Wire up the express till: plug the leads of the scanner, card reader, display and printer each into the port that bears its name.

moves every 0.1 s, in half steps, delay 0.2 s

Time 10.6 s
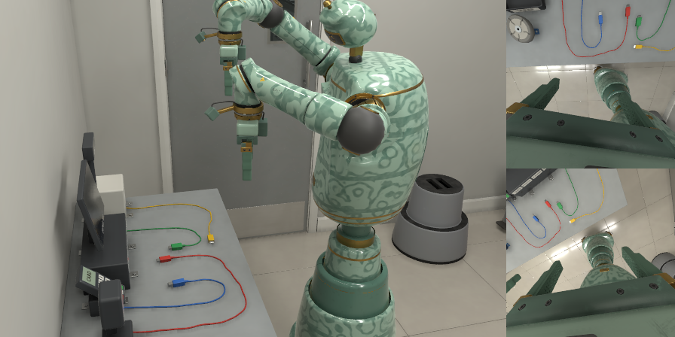C525 R484608618500600499503501600110e514566683 L497633535500600500503500600110e553591490

hold
B500500503
B500500512
B500500523
L502500500 B500500535
B500500546
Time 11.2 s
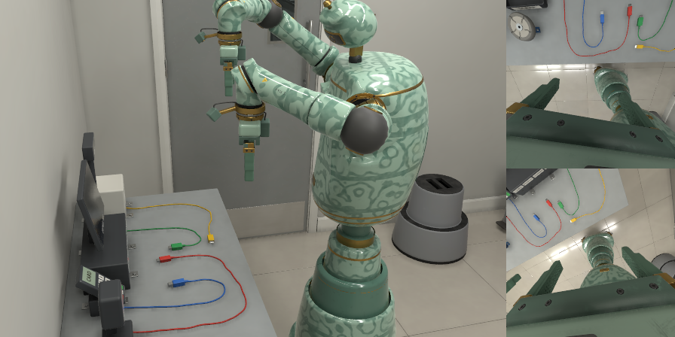C525 R484608616500600499501501600110e513566682 L499633534500600500501500600110e554591489

R502498500 B500500556
B500500565
L502498500 B500500571
B500500576
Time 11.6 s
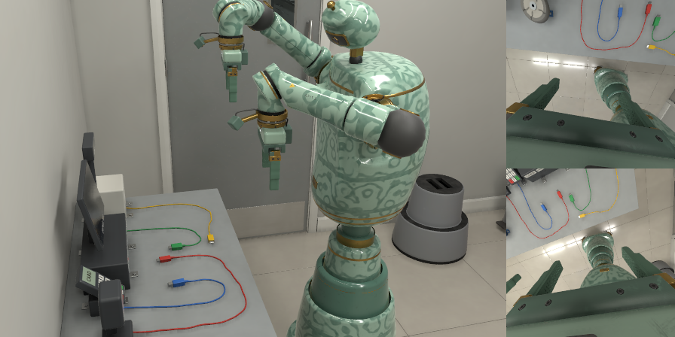C525 R486608602500600499486501599110e506566672 L513633522500600500487500599110e571591486

B500500579
B500500581
B500500580
B500500579
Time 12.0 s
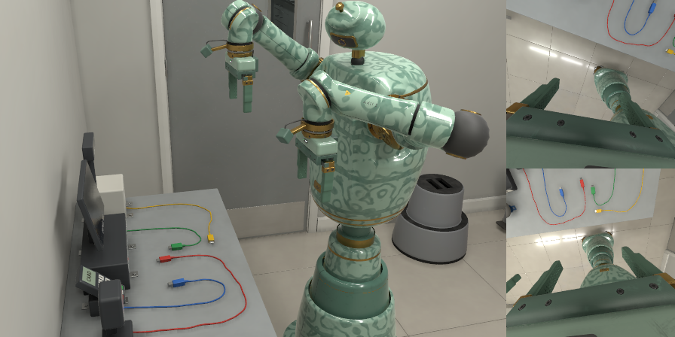C525 R493608580500600499465501594110e497566654 L537633508500600500465500594110e601591486

B500500573
R500500502 B500500568
B500500560
B500500552
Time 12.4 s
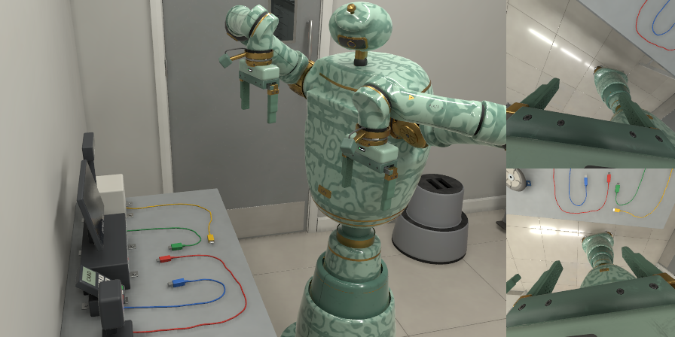C525 R505608560500600499445501583110e492566632 L564633499499600500445500584110e632591493

B500500541
B500500530
B500500518
hold
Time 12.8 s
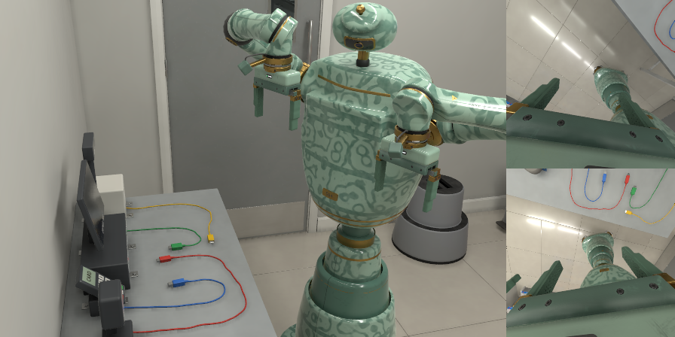C525 R515608549500600499434501575110e491566617 L581633497499600500434500575110e651591501

hold
hold
hold
hold
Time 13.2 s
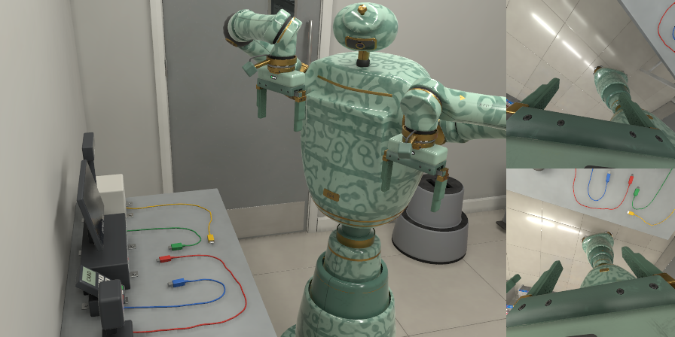C525 R516608547500600499432501573110e492566614 L584633497499600500432500573110e655591503

R500502500 L500502500
R498514500e498512498 L500514500e497526492
R498532500e495528497 L498530500e494554487
R498546498e491542495 L500546498e494574485
R500550498e489544496 L500552498e494576485
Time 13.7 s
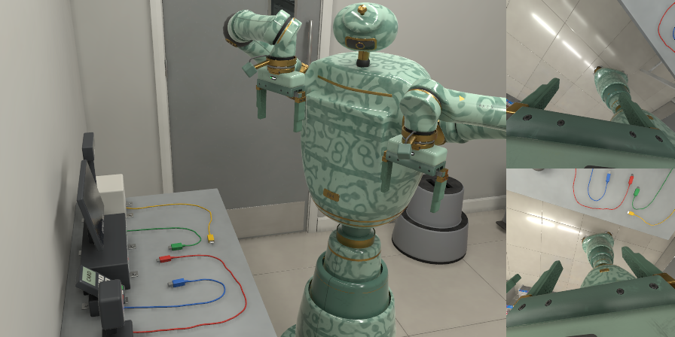C525 R516610547500600499432501573110e491567614 L584634497499600500432500574110e655593503

R500550502e487542496 L500550500e494572487
R503542504e489540496 L503542504e494566487
R503526504e495532497 L503526504e492558489
R503508504 L502508502e495534493
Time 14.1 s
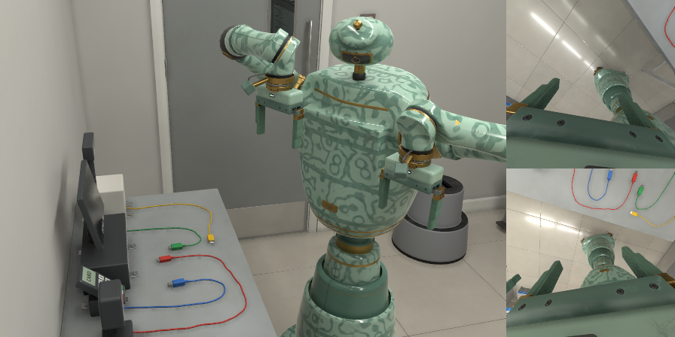C525 R516620547500600499432501573110e489576613 L583645497500600500432500574110e654609500

Le497514496
hold
R502500502
hold
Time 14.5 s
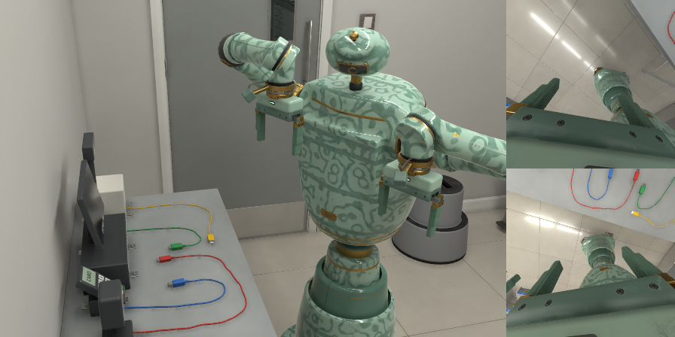C525 R516623547500600499432501573110e488580613 L583648497499600500432499574110e653617498

R496504501500500500460
R489514506498502502460
R478526512497504505460
R464540518495506505472
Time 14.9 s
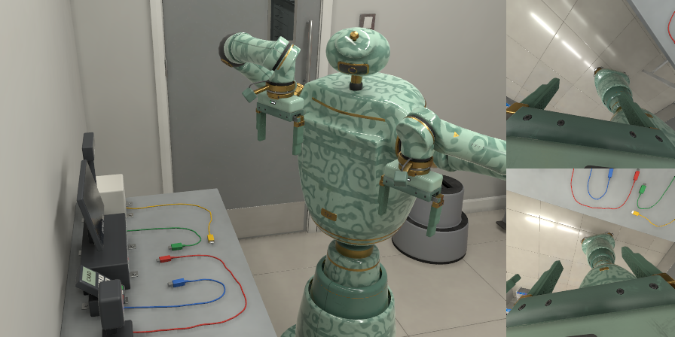C525 R516624547500600499432501573095e488580613 L584648497500600500432499574110e653617498

R453554524493508507500
R442566527493510509500
R436574530491512509500
R434578533492512511500
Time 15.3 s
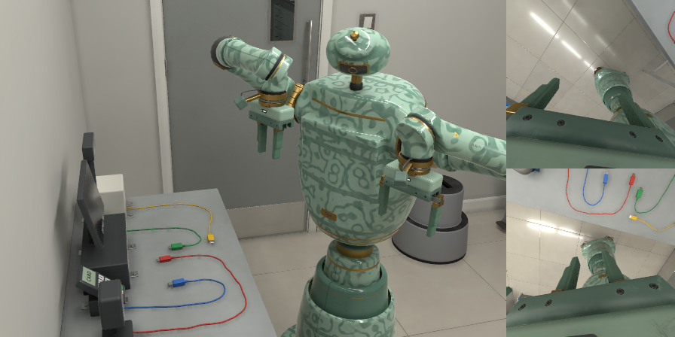C525 R509632550496600496435501576042e481584618 L584648497499600500432499574110e653617498

R432578533492510511500
R432576531492510511500
R432576533492512511500
R432578533492512513500
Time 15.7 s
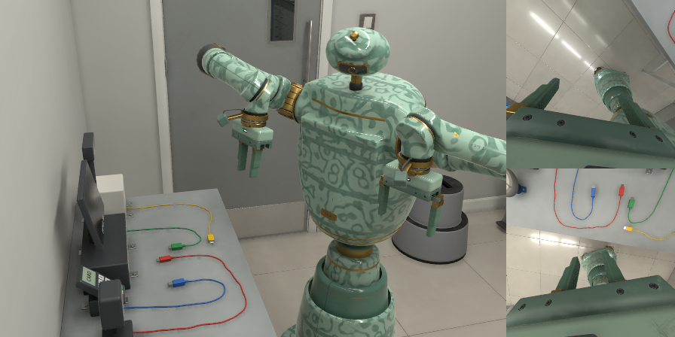C525 R495648557488599490442501581042e471591627 L584648497499600500432499574110e653617498

R432576533494512513500
R434576533494512513500
R434576533494512513500
R432576533494512513500
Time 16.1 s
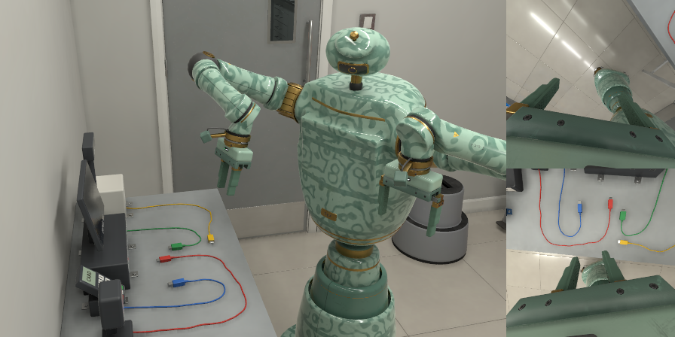C525 R480664563478597486449500586042e463599635 L584648497499600500432499574110e653617498

R432576533494512513500
R434576533494512513500
R434576533494512513500
R432574533494512513500
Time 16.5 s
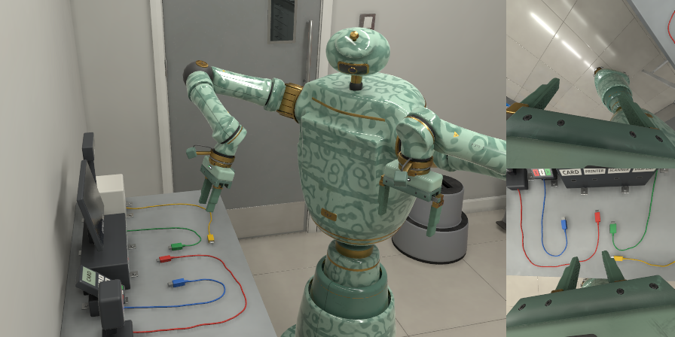C525 R466681570468594485457500590042e459608642 L584648497499600500432499574110e653617498

R436570530494510513500
R445562527496508513500
R457548521496508511500
R468534515497506507500
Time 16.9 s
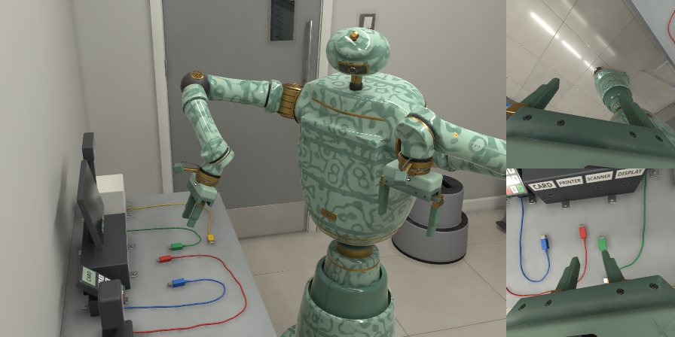C525 R452697577458590484464500593042e456617648 L584648497499600500432499574110e653617498

R479522509499504504500
R491510505
hold
hold
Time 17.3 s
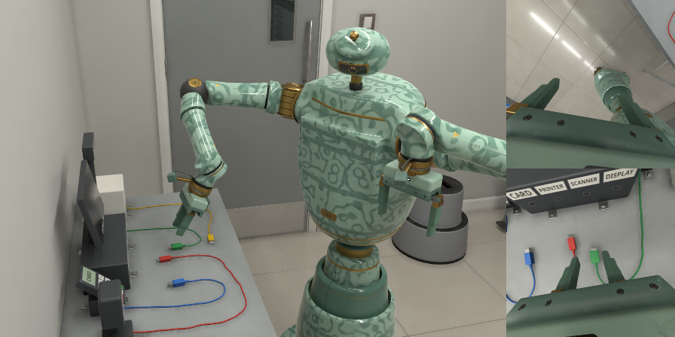C525 R445705580453587485468500595042e455622650 L583648497500600500432499574110e653617498

hold
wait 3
R498524502498504500500
R496548503498508500500
R498554502500508500500
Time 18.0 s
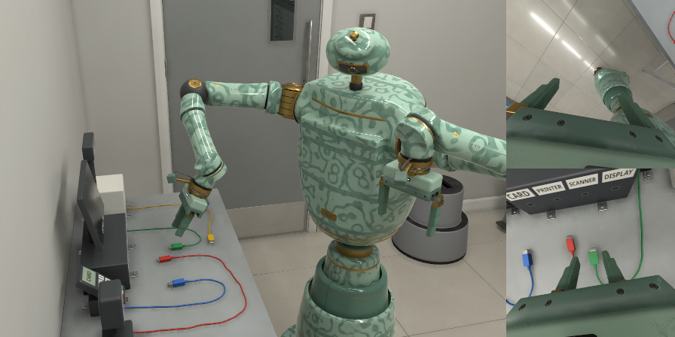C525 R444706580452587485469500595042e455622650 L584648497500600500432499574110e653617498

R500542502
R500534502500502500500
R500530502
R500518500
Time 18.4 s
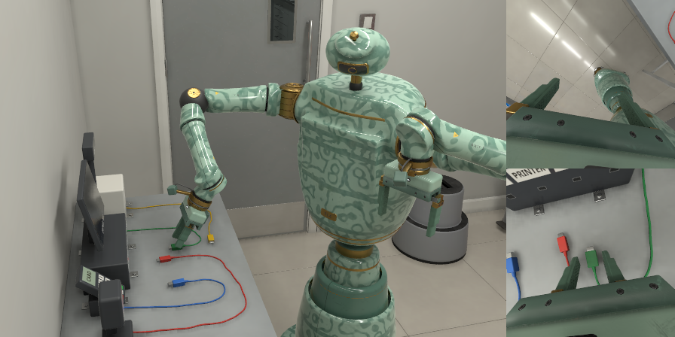C525 R444716581452587487473500596042e455628647 L583648497500600500432499574110e653617498

hold
hold
R502498502500500500460
R500500502500500500460
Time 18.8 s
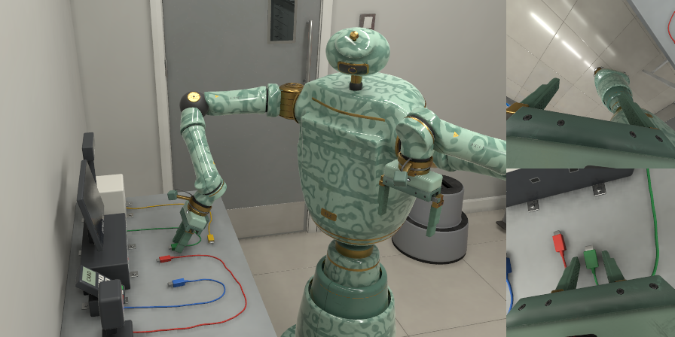C525 R444719581452587487473500596042e455631645 L583648497500600500432499574110e653617498

R500500502500500500460
R500500502500500500490
R500500500500500500490
R500500500500500500490
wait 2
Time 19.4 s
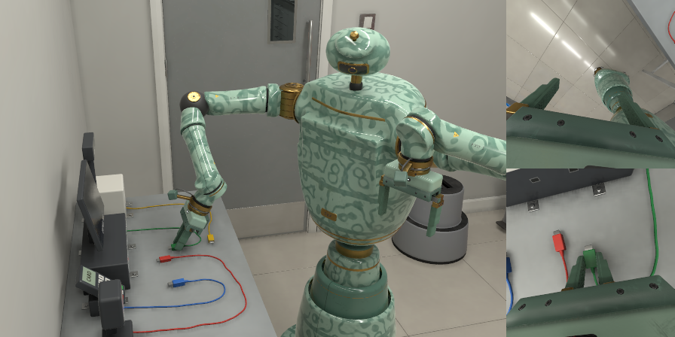C525 R444719581452587487473500596021e455631646 L584648497500600500432499574110e653617498

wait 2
R498476502
R491452507
R463450522500502500500
R435466538500504500500
R420480547500504500500
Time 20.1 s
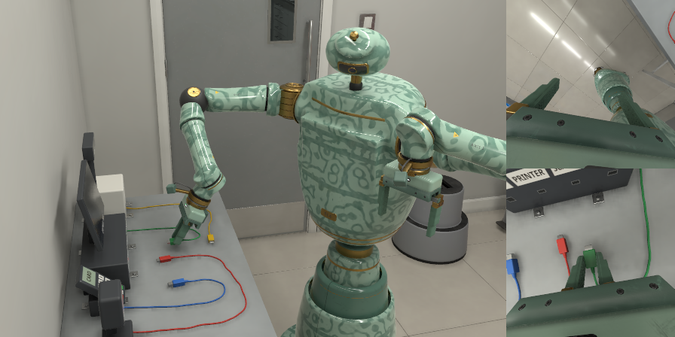C525 R442713582452587486473500596021e455628648 L584648497500600500432499574110e653617498

R418488545500504500500
R428494529
R439498512498502502500
R449504500
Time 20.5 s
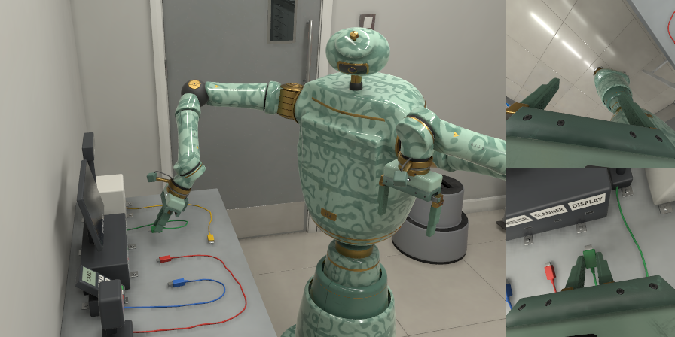C525 R426709591452587488476500597021e455625659 L583648497500600500432499574110e653617498

R461506494
R477504495
hold
R500498500
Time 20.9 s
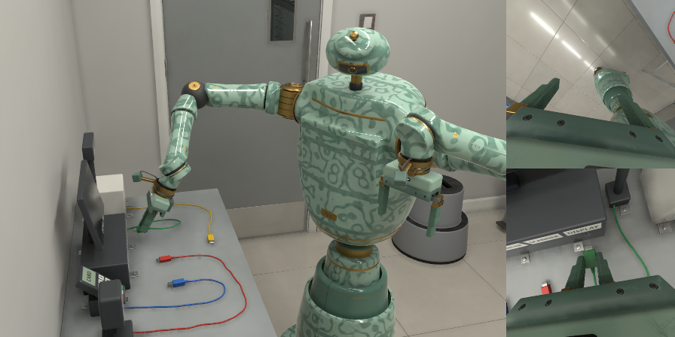C525 R416710591451586488477501597021e455627659 L583648497500600500432499574110e653617498

hold
R500498500
R492498499502500500500
R486496498502500498500
R485498496
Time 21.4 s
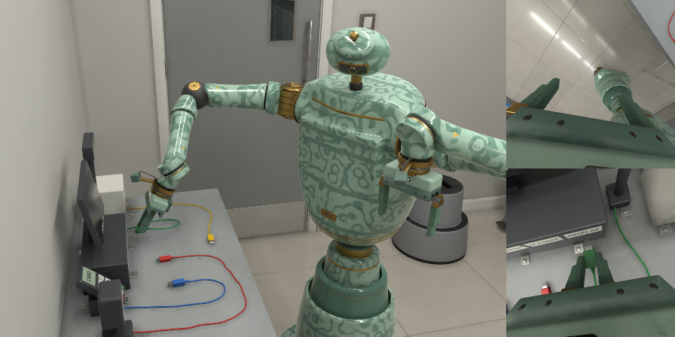C525 R416710591451586488477501597021e455627659 L583648497500600500432499574110e653617498

R488498498
R490500498
R490498498
R490500498
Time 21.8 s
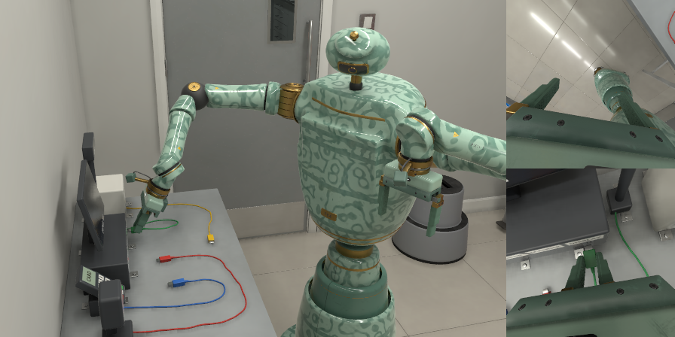C525 R412710590452587488477500597021e455627658 L583648497500600500432500574110e653617498

R488498498
hold
R490498500
hold
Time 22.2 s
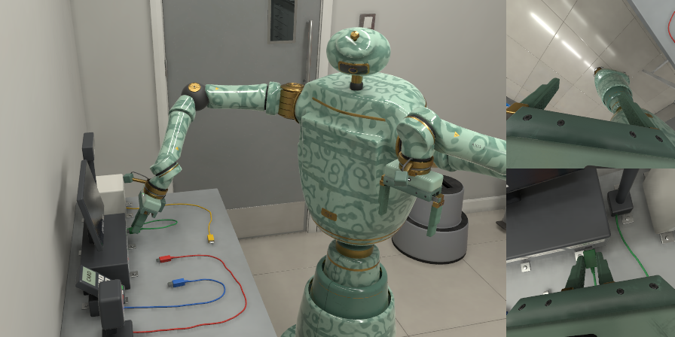C525 R411710590453588489477500597021e455627657 L584648497499600500432499574110e653617498

R492498499
hold
R488498498
R481498497
R477498495
R473498494
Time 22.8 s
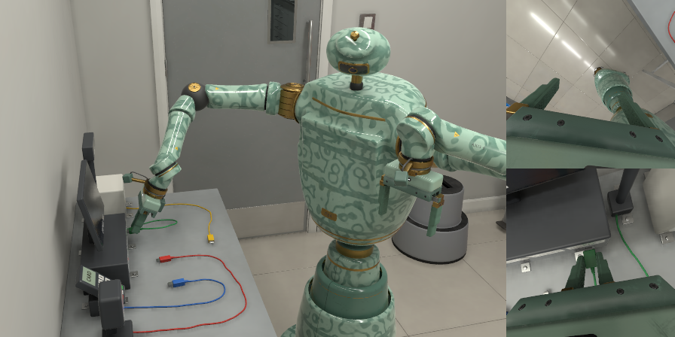C525 R411710590453588489477500597021e455628657 L584648497499600500432499574110e653617498

hold
hold
R484498499
R492498499
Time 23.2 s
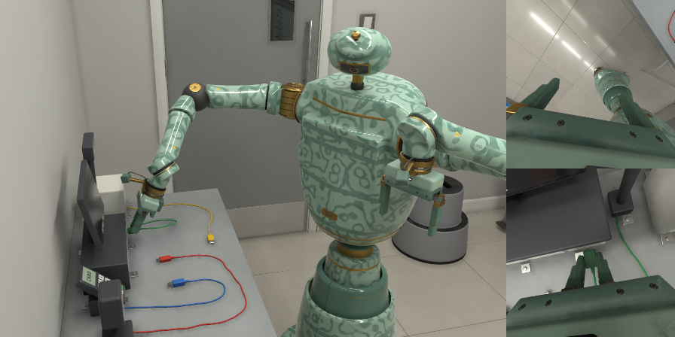C525 R411710590455589489477500597021e455628656 L584648498499600500432499574110e653617498

R496498501
R498498500
R498498500
hold
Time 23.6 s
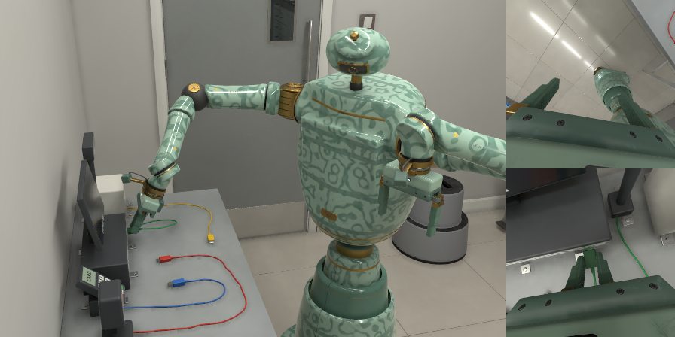C525 R410710590453588489477500597021e455628656 L584648497500600500432499574110e653617498

hold
R492498499
R486498498
R479498497
R475498496
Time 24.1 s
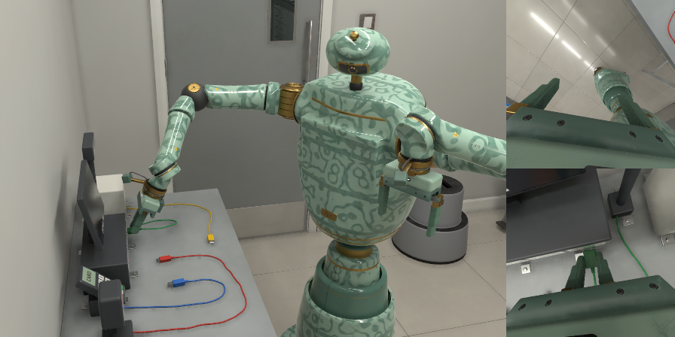C525 R410710590453587489477500597021e455628656 L584648497499600500432499574110e653617498

R475498494
R477498495
R484498499
R492498499
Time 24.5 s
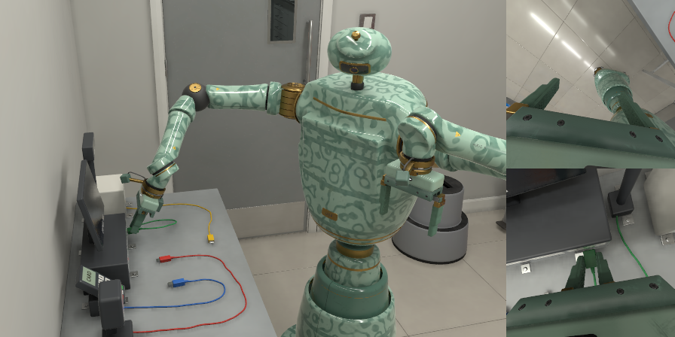C525 R410710590455589489477500597021e455628656 L584648498499600500432499574110e653617498

R496498501
R498498500
R498498500
hold
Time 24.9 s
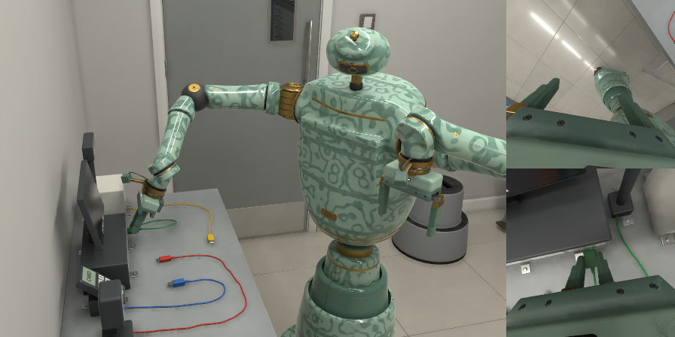C525 R410710590453588489477500597021e455628656 L584648497500600500432499574110e653617498

hold
R494498499
R490498498
R486498498
R481498497
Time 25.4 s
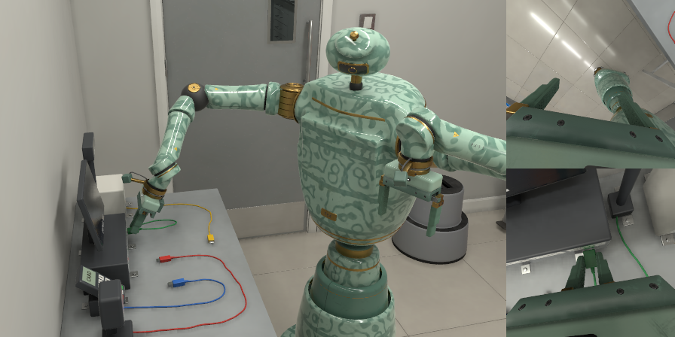C525 R410710590453587489477500597021e455628656 L584648497500600500432499574110e653617498

R477498495
R473498494
hold
hold
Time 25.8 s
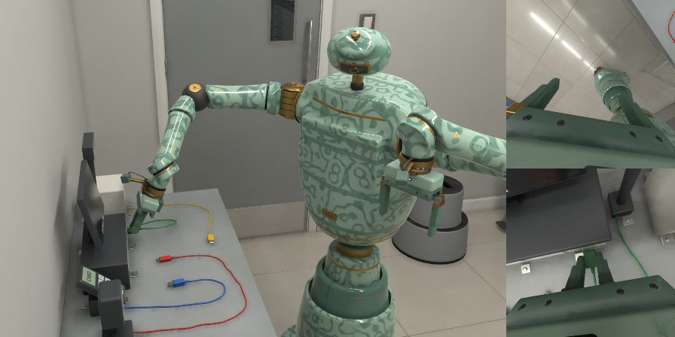C525 R410710590454588489477500597021e455628656 L584648498499600500432499574110e653617498

R486498498
R494498501
R498498500
R500498502
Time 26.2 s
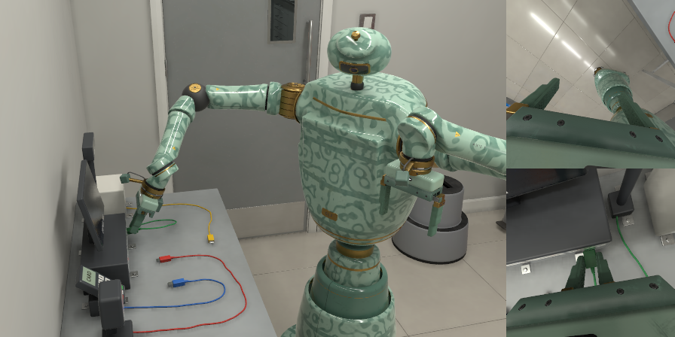C525 R410710590454588489477500597021e455628656 L584648498499600500432499574110e653617498

hold
hold
R496498501
R492498499
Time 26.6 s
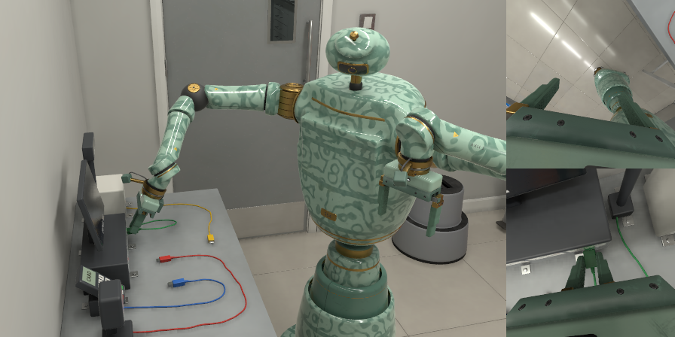C525 R410710590452587488477500597021e455628657 L583648497500600500432499574110e653617498

R486498498
R481498497
R477498495
R473498494
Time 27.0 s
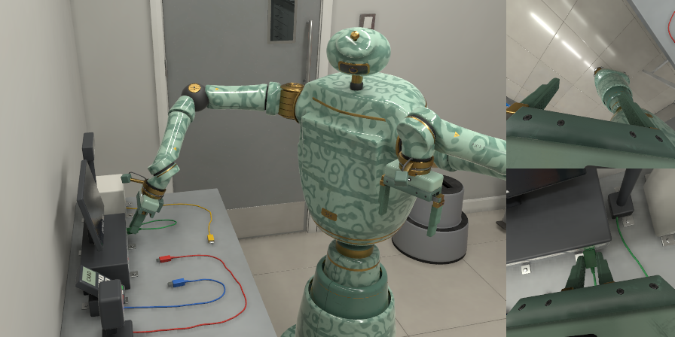C525 R410710590453588489477500597021e455628656 L584648497499600500432499574110e653617498

hold
hold
R484498499
R494498501
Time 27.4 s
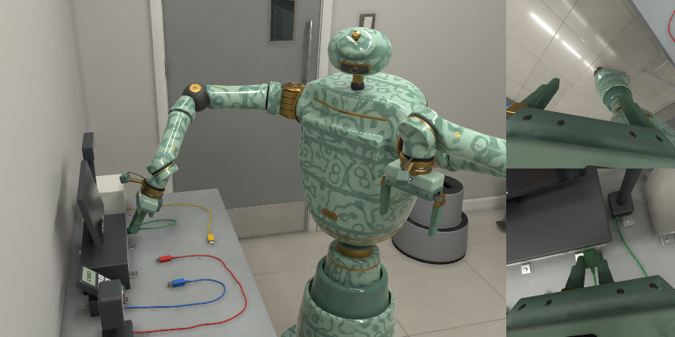C525 R410710590455589489477500597021e455628655 L584648498499600500432499574110e653617498

R500498500
R502498502
hold
hold
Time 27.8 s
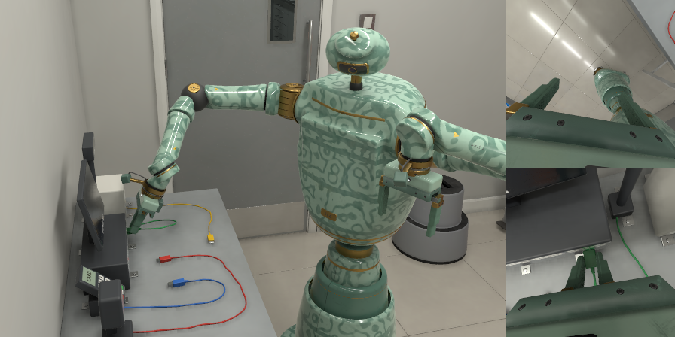C525 R410710590453587489477500597021e455628656 L583648497500600500432499574110e653617498

R500498502500500502517
hold
R502498502500500500500
hold
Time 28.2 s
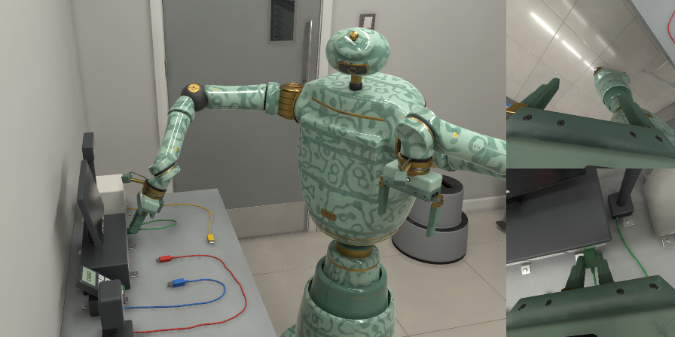C525 R410710590452587488477500597021e455628657 L583648497500600500432499574110e653617498

hold
hold
hold
hold
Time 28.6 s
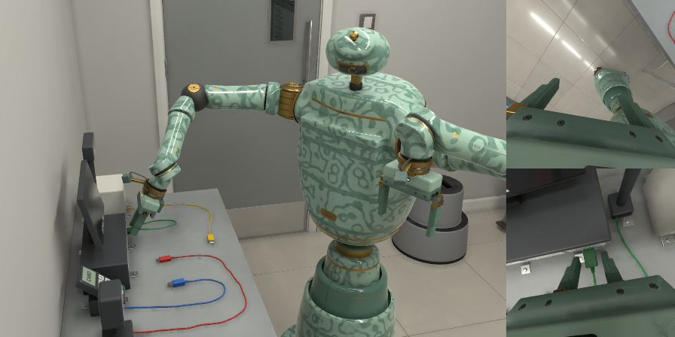C525 R410710590452587488477500597038e455628657 L583648497500600500432499574110e653617498

hold
R500498500
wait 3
R509478503
R518460499
R532458483
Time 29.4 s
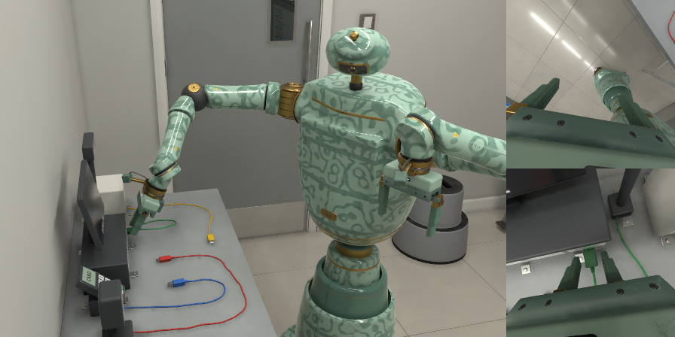C525 R410710590452587488477500597038e455628657 L583648497500600500432499574110e653617498

R544474459500498500500
R555488435500496500500
R560500420500496500500
R564504415500496500500
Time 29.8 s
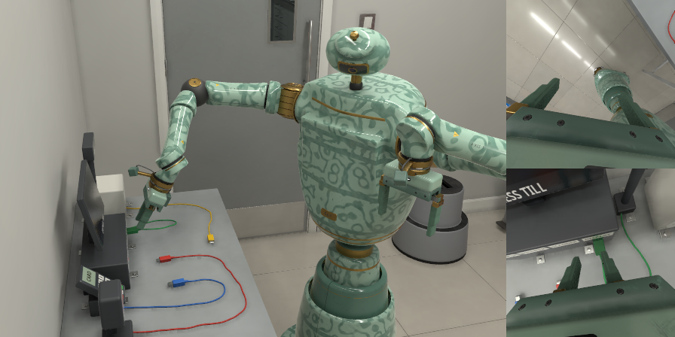C525 R417703584452587488476500597038e455624656 L584648497500600500432500574110e653617498

R563504413500496500500
R562504415500496500500
R564506415500496500500
R562506415500496500500
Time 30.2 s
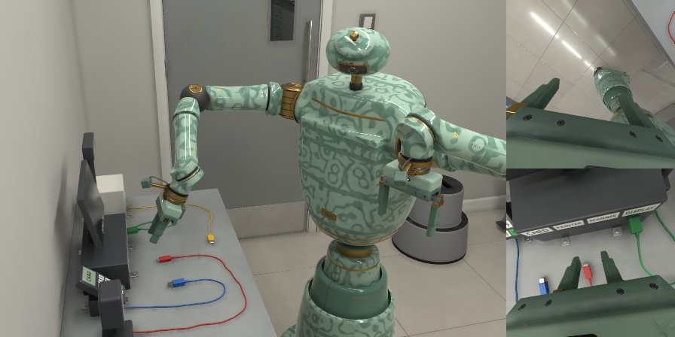C525 R430703566452587487473500596038e456624640 L583648497500600500432500574110e653617498

R561504414500494500500
R559504422
R552502431498496500500
R538502447
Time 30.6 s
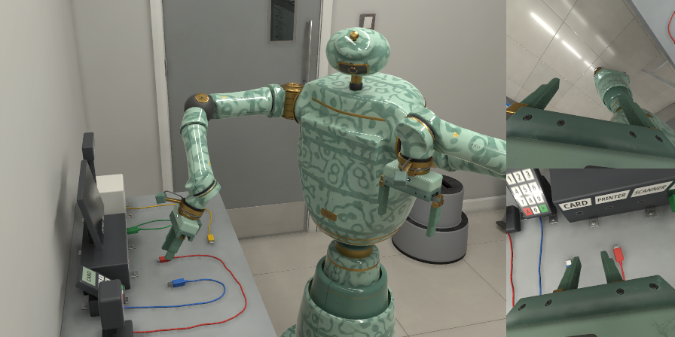C525 R443705548453587486470499595038e461626623 L583648497500600500432500574110e653617498

R527502463
R515500481500498500500
hold
hold
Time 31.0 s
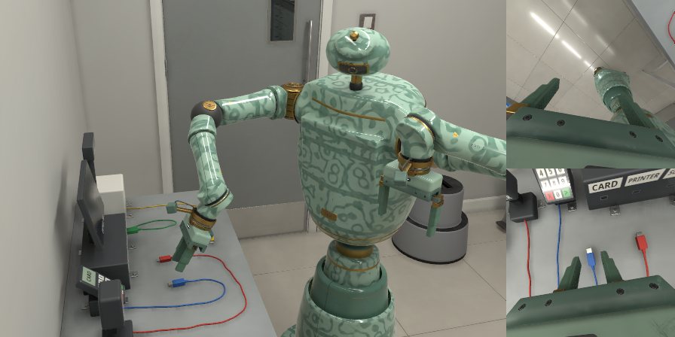C525 R450706538453587485469500595038e467628612 L584648497500600500432500574110e653617498

hold
hold
R500524500
R500548500
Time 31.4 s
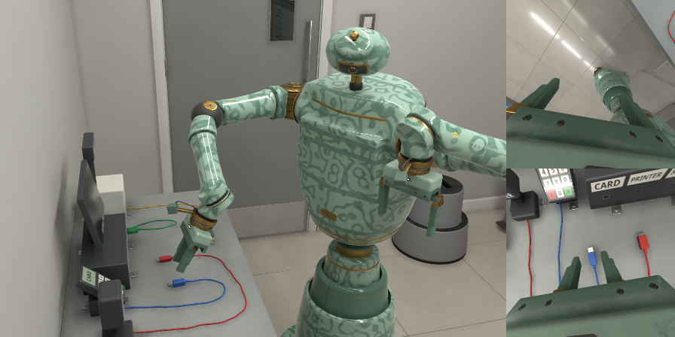C525 R451706538453587484468500595038e468628611 L584648497500600500432499574110e653617498

R500552500
R500542500498498502500
R502534500
R504528501
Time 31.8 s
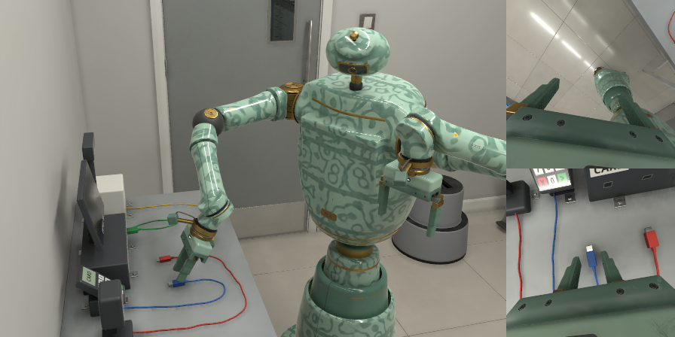C525 R450714537453587484468500595038e469633610 L583648497500600500432499574110e653617498

R500516500
hold
hold
R502498502500500498462
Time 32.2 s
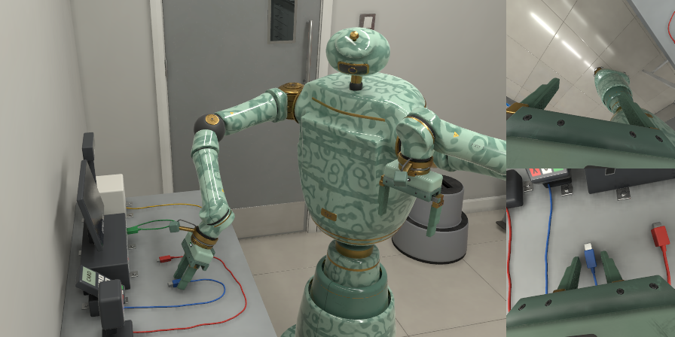C525 R450719537452586484468500595038e470637609 L584648497500600500432499574110e653617498

hold
R500498500500500500500
hold
hold
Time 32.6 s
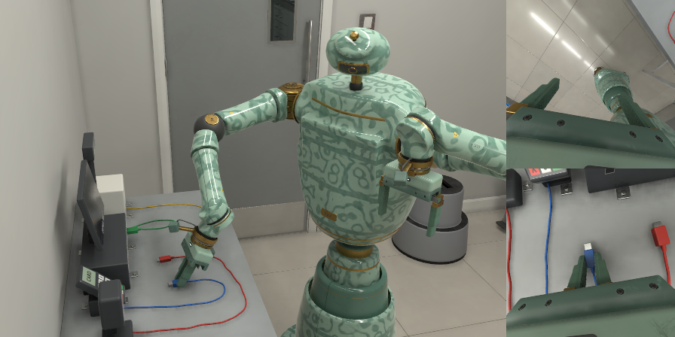C525 R451719537453587484468500595016e469637609 L584648497500600500432499574110e653617498

hold
R500474502
R496452503
R478440514500504500500
R457448525500508500500
